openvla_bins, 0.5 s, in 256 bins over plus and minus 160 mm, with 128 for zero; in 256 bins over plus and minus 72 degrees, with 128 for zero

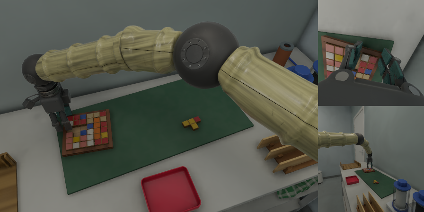R -333 47 854, -1 64 77, -22 -75 62, 54. Camera 735, 1 -64 -77

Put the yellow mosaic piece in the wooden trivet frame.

130 119 117 128 128 128 124
